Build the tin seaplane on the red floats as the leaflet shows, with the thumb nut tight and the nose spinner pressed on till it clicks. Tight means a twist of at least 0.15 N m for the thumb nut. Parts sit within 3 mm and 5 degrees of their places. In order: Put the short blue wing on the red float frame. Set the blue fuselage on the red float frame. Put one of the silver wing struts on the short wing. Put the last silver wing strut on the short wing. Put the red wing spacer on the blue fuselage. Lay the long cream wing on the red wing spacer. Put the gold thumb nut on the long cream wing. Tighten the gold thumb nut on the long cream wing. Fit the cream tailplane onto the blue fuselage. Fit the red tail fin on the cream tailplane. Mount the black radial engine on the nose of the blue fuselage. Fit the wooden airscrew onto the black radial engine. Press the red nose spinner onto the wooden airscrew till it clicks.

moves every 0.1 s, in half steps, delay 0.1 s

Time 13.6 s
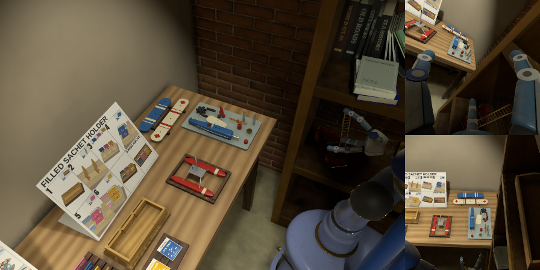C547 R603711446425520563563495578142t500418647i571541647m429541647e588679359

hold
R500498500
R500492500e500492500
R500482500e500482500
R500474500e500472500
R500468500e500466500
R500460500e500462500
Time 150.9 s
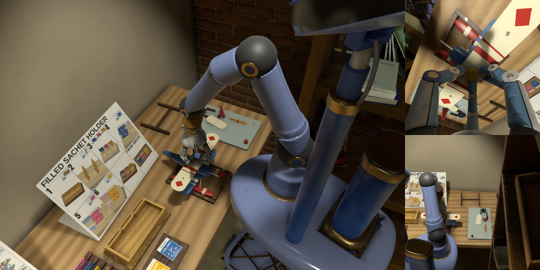C547 R472731441500600500402500518035t500474647i522513646m478513647e517606414

R500498500498386500500
R500498500498386500500
R500500500498388500500
R500500500500386500500
R500500500500386500500e501500510
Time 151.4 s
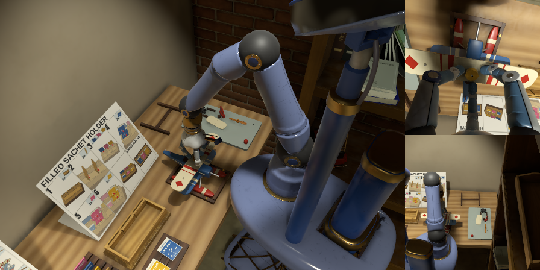C547 R472731441500600499440500420035t500474647i522513646m478513647e519606419

R500500500500388500500
R500500500500386500500
R500502500498386498500
R500502500498388498500t500503500i498499500m503498500
R500502500498388500500t500505500i496498500m505497500
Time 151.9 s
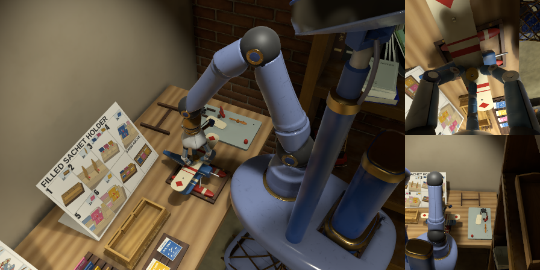C547 R472732441501600500534499406035t500475647i522512646m478513647e520606422

R500502500500396502500t500505500m505497500
R500502500500436502500t500505500i496498500m505497500
R500500498500478500500t500505500i496498500m505497500
Rt500505500i499499500m505497499
R500500500t500502499i498498499m503498498
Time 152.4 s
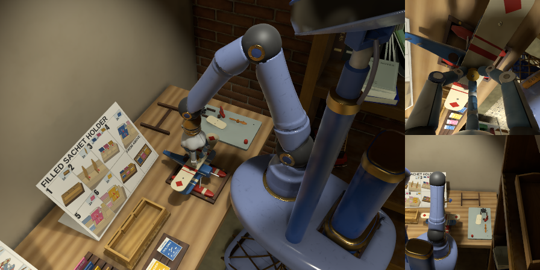C547 R472732441501600501582500443022t500482647i518511647m484509648e521606426

R500500500500510500500t500505497i493496496m507496496
R502500500500550500500t500504498i494496497m505497497
R502500500500592500500i495497498
R502500502500610500500t500504498e491500479
R502500502500614500500t500505498i494498498m505496498
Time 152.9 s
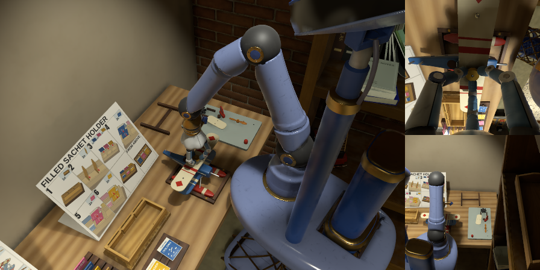C547 R472732441501600500546500411021t500482647i517509646m485509647e520606424

R502498500502614500500m507496497
R502498500502612500500t500506498
R502500500500612500500
R504500497500614500500t500506497
R504498497500614500500i495497497m507495496
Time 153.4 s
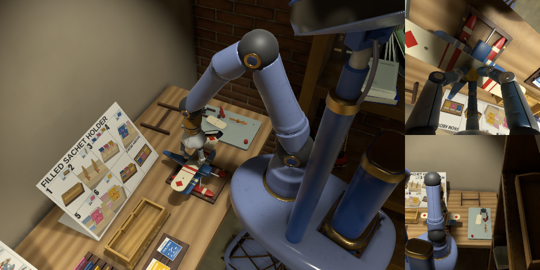C547 R472732441500600499442499418021t500482647i516510646m484509647e518606419

R504498497500614500500
R502500498500614498500
R502500498500614498500e488502475
R502498498502612500500
R501498496502612500500
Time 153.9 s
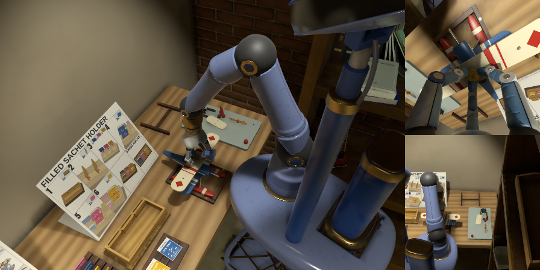C547 R472732441500600499401500515021t500483646i516510646m484509647e516606414

R500498498500614500500
R500498498500614500500
R500498498502614500500
R500498498502612500500
R500498500502612500500
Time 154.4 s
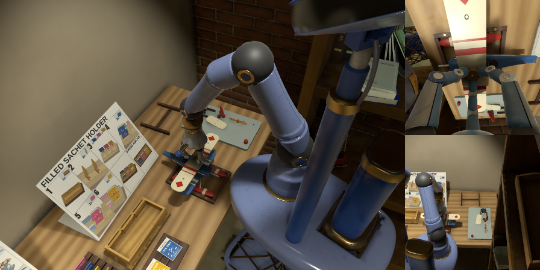C547 R473732440500600500468500595021t500483646i517510646m484510647e514607408

R498498500502614500500e485508466
R498498500502614500500
R498498500502612502500
R500498502502614502500
R500498502502614500500
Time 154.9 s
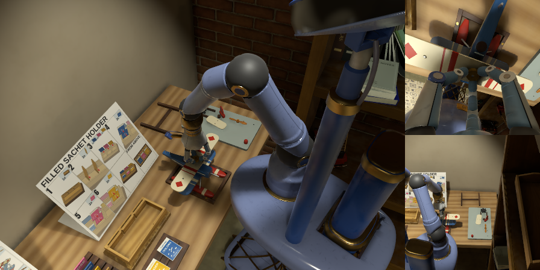C547 R472732440500600501570500572021t500482646i517510646m485509646e510609400

R500498502502614500500e476520457
R500498502502612500500
R500498502502612500500
R502498502502614500500t500504499i495498499m505496498
R502498500500614500500t500501499i498499499m502499499
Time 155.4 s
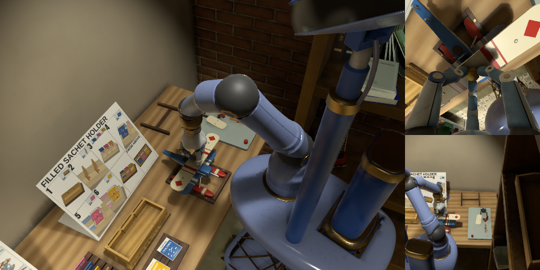C547 R472732441501600501595500470021t500482646i517510646m485509646e504615389

R502498500500598500500t500499500i501500500m499500500
R502498502500520500500i502501500m499501500
R502498500500440500500t500499500i502502500m498501500
R502496500500404500500t500498500i503502500m498501500
R502496500500398500500t500496500i503502500m497502500
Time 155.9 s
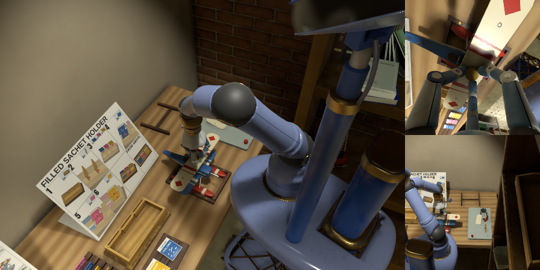C547 R472732441500600500588500452026t500479647i518511646m483510647e502617385

R500498500498398498500i502501500
R500498500498398498500
R500498500500400500500m498501499
R500498500498400502500t500499500m498501500e518486528
R500500500498398500500i501501501
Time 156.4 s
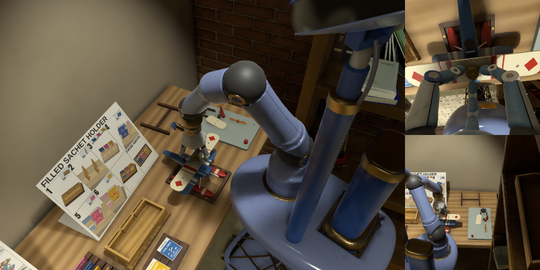C547 R472731440500600501588499547032t500476647i521512646m479512646e508611395

R500500500500398500500
R500500500498400500500
R500500500498400500500
R500500500498400500500
R500502500498398500500t500503500i497498500m503498500
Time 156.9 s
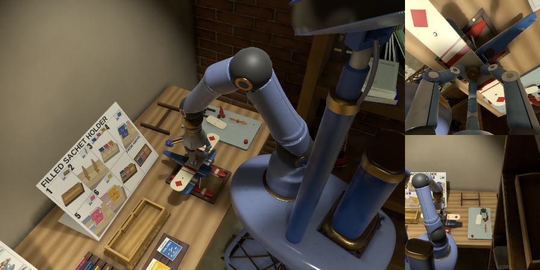C547 R472731440499600500510500600034t500475647i522513647m478513647e512608403

R500502500500400500500t500506500i495497500m505497500
R500502500500406500500i495497500
R500502500498442500500t500506500i495497500m505497500
Rt500506500i495497500m505497500
R500500500500498500500t500506500i499499500m501500500
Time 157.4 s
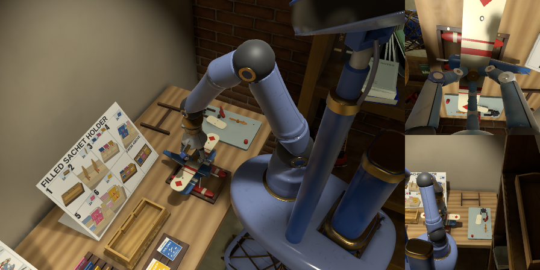C547 R472732441499600500440500580022t500482647i517510647m483510647e515607410

Rt500503498i495497497m505497497
R500500500t500505496i491495495m509495495
hold
R500498500500508500500t500507497i490494495m510494495
R500498500500540500500t500513494i483490490m518491490
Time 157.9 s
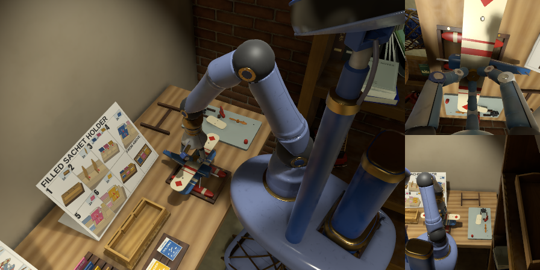C547 R472732440499600500440499580020t500483646i516509647m484509647e515607410

R500498500500576500500t500519490i476487484m524486484
R498498502500592500500i474488484e486506474
R498498502502592500500
R498498502502582500500i474491485m522484485
R500498502502574500500
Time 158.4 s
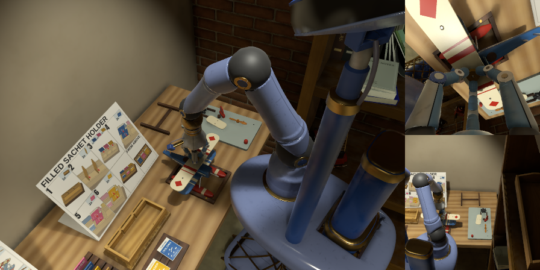C547 R472732440499600500509500600018t500484646i516506646m486510646e512608405

R500498502502570500500i474492485
R500500502500568500500
R501500504500568500500
R501500504502568500500i474493485m522483484
R502500502502568500500
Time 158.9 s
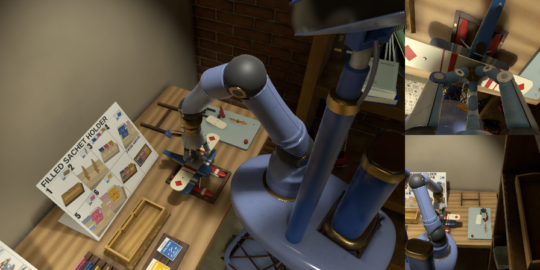C547 R472732441500600500569500572018t500484646i516506646m485510646e509610400

R502500502502570500500i474494486m522483485
R503500504502570500500
R503500504500568500500i473495485m521482484
R503500504500570500500
R505502503502570500500i473496485m521481484
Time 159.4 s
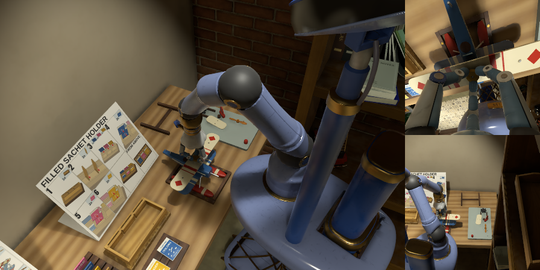C547 R472732441500600500599500514018t500484646i515505646m485511646e506612394

R504502501502568500500i474497486m521480484
R504502501502570500500e481520468
R504500501500570500500i473499486m521479484
R504502501500570500500m520477484
R506502501502572498500i473501487m519476484
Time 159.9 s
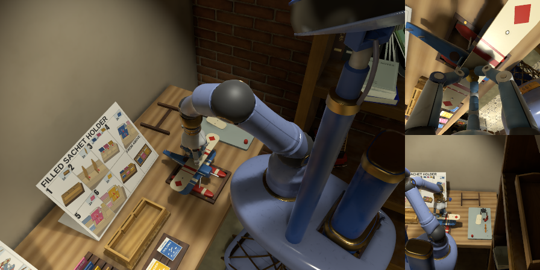C547 R472732441500600500587500450018t500484646i515504645m485513646e502617387

R506502501502566498500i473502487m519474484
R504502501500540500500
R504502501500516500500i473504487m518473483
Ri474505488m519471483
hold
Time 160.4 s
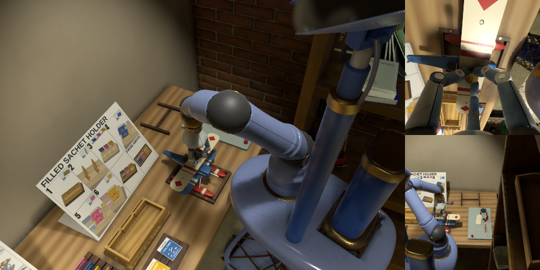C547 R473733442500600500562500421017t500485645i512504645m484514647e499620383

Rt500513494i482501492m519478487
Rt500505498i496497498m506493497
Rt500500499i504494500m500501500
R498502500t500500499i504496500m499501500
Rt500499499i504496500m498501500
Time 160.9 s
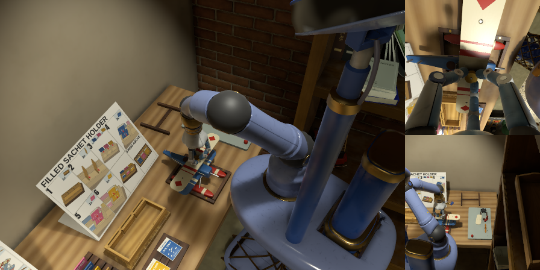C547 R473732442500600500561500421020t500482646i511509646m483515647e499620383

Rt500499500i503498500m498501500
Rt500495500i507501500m494502500
Rt500493501i508504500m493500500
Ri506505501m493499500
Rm494497500
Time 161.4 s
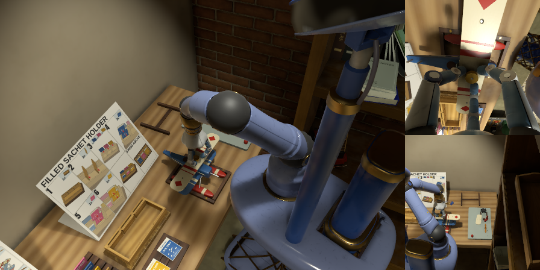C547 R473733442501600500561500421032t500476646i520509646m478516647e499621382

hold
Rm498498500
Ri500501500
Rm501500500
Rt500504498i495498498m506498498
R500500498500494500500t500508497i490494496m511496496
R497498494500464500500t500510496i488493494m513494495
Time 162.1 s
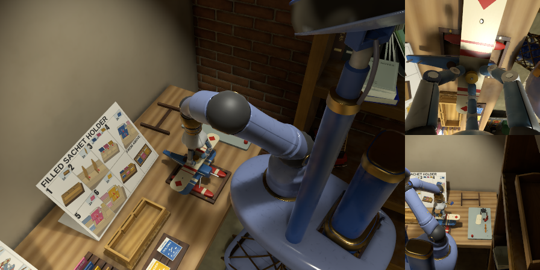C547 R473733442501600500562500422031t500477645i519511646m477512645e499621382

R495496493500434500500t500496502i505503502m499501502
R495496497500422500500i508505503m496503503
R498498498498426500500t500498501i501500501m498501502
R500500500498454500500t500509497i488492495m511494496
Rt500517493i478487489m520488489
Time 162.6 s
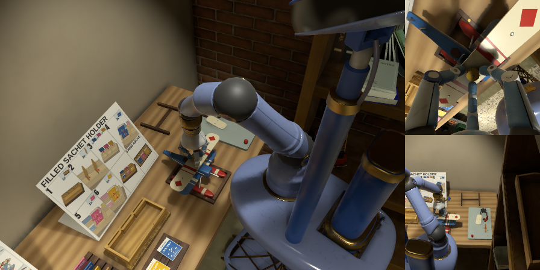C547 R472732440500600500595500469029t500477646i519511646m480512646e503616388

Rt500501501i503501501m501499501
R500500498t500501500i497498499m502499500
Rt500508497i487493494m511494495
Rt500516492i477487487m520489488
Rt500516492i478488486m519489488
hold
R500500500500506500500m518490488
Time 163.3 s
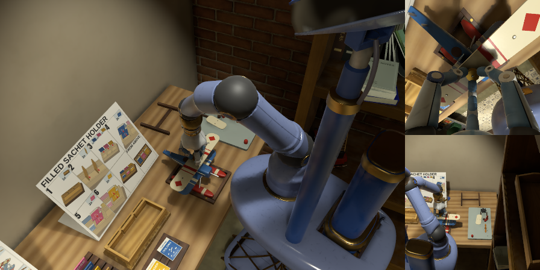C547 R472732440500600500596500472019t500482645i516509645m486508645e503615389

R500500500502534500500
R500500500502562500500
R500500500500574500500e479526469
R500500500500572500500i476493487m516487489
R500500500500544500500i475496488m515485489
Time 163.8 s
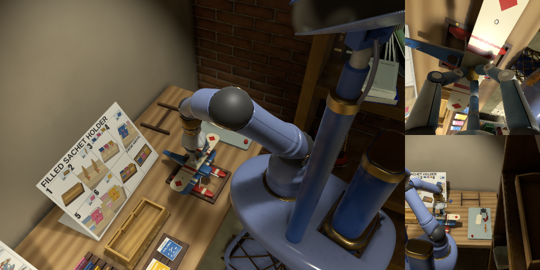C547 R472733440500600500573500432019t500483645i518503644m489512644e500619384

R500500500500516500500i474499487m513482489
Ri473501487m512480489
hold
Rt500511495i479497491m512487492
Rt500504499i493500498m503494498
Rt500499500i501499500m499500500
Rt500499500i501501500m499500500
Rt500498500i501501500m498500500
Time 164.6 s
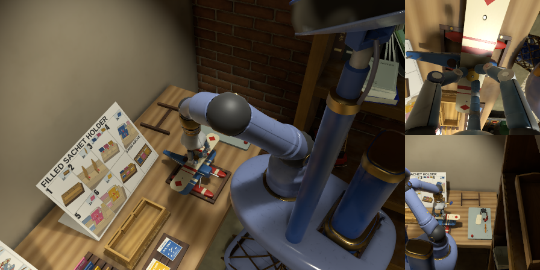C547 R472733441501600500563500423022t500481645i520502645m489514644e499621381

Rt500498500i501502500m498501500
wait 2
Rm499500500
hold
Rt500499500i500504500m496499501
Rt500497501i500506501m494498502
Ri501506501m494498502
Rt500497501i502505501m495499501
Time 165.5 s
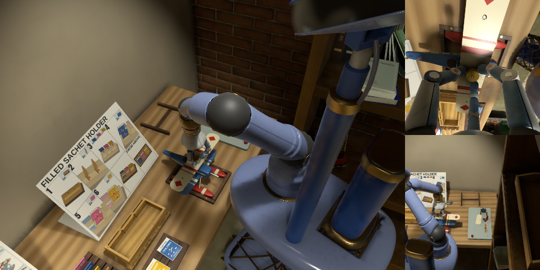C547 R472733441501600500563500422029t500477646i521508646m482514646e499621381

R502496500
R502494500500492500500t500498500m498500500
R500494500500452500500
R498498500498410500500m499500500
R500500500498394498500
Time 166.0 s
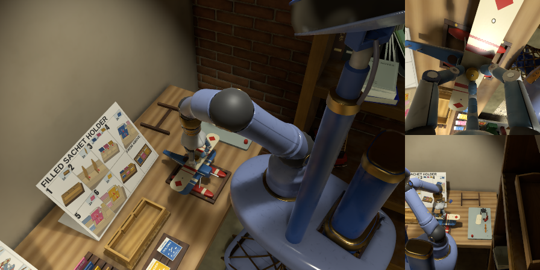C547 R472732440501600500581500441035t500474646i523512646m478513646e500619383

R500498500500392500500
R500498498500390500500
R500500500498390500500
R500500500498392500500
R500500500498400500500
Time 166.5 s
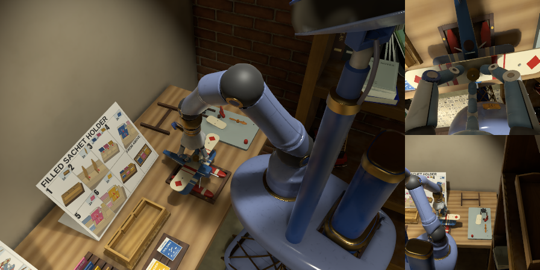C547 R472732440500600501591500542036t500474646i523512646m478513646e507612394

R500500500500438500500
R500502500500478500500
R500502500
hold
hold
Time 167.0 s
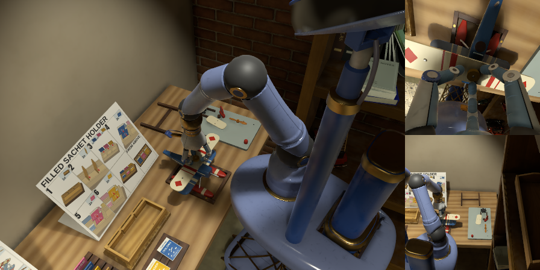C547 R472732440500600501568499573036t500474646i523512646m478513646e509610399

hold
R502500502t500504500i496499500m504498500
R504500501
Rt500504500i496498500m504498500
Rt500504500i496498500m504498500
Rt500504500m504498500
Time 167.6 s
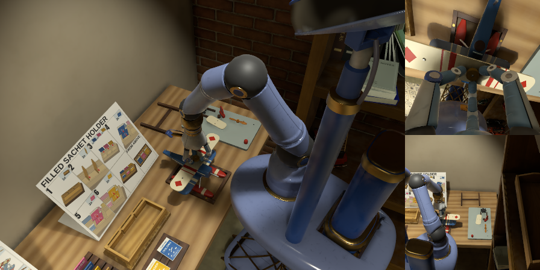C547 R472732441500600501568500573028t500478646i519511646m481511646e509609399

Rt500504500i496498500m504497500
Rt500502500i501500500m504497500
Rt500503499i497498498m504498498
R500500500500504500500t500508496i489493494m510494494
R500500502500526500500t500511495i486492493m513492492
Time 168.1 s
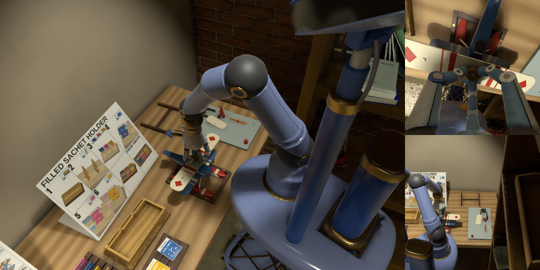C547 R472732440500600501569500573021t500481647i517510646m485509647e509609399

R500498502500548500500
R500498500500556500500i487494494e488510475
R500498502502554500500t500511495i484494493m512491493
R500498502502534500500t500513494i480495491m512490493
Rt500514493i477495489m513488492
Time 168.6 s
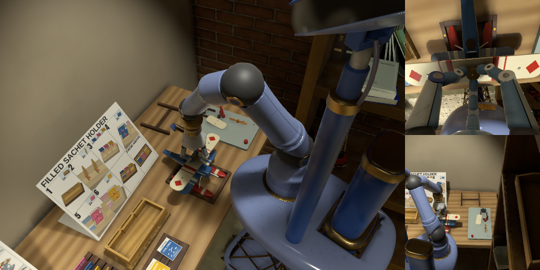C547 R472732440500600501592499538019t500482646i519506646m488510645e507611395

hold
R500500502500502500500i477496489m512487491
hold
R502500502500504500500
R502500502500524500500i477497489m512486491
R502498502500546500500
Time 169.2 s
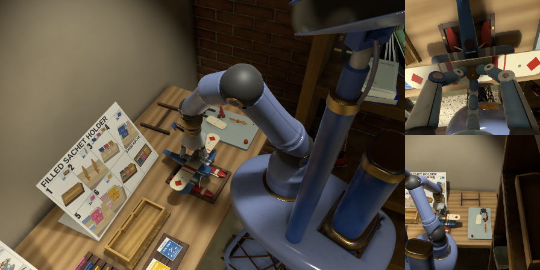C547 R472732440500600501594500533019t500482646i519506646m488510645e507612394

R502500502500554500500t501514493i477499490m511485491
R502498500502552500500t501514493i478501490m512483490
R502498500502532500500t501514493i478504491m512481490
R504500499500512500500
Rt501514493i477506491m510478489
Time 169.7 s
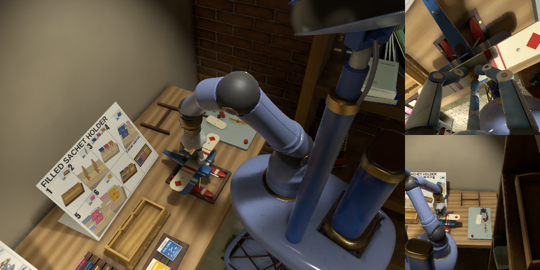C547 R472732441500600501600500496019t500483646i517503645m488513646e504614391

hold
R504498497500506500500t501516492i474506489m512475487
R504498497500524500500t501518491i472505487m514474485
R504500497500546500500t501518490m514473484
R502500498500556500500t501519490m513473485
